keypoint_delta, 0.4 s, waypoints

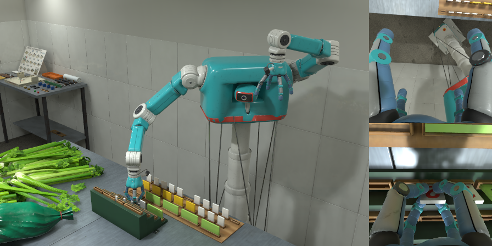R -233 1019 1618, -1 100 -5, 9 -5 -99, 14, tips 0 -13 122, 14 0 122, 0 14 122, -14 0 122. L 365 442 1504, 0 100 0, -99 0 -14, 126, tips 0 73 123, 73 0 123, 0 -73 123, -73 0 123. Base. Camera 1063, 0 36 93, 100 -1 0

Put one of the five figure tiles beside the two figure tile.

R500475500498501521502499479t500488501i512500501m500510501r489500501 L501500500 B500500499
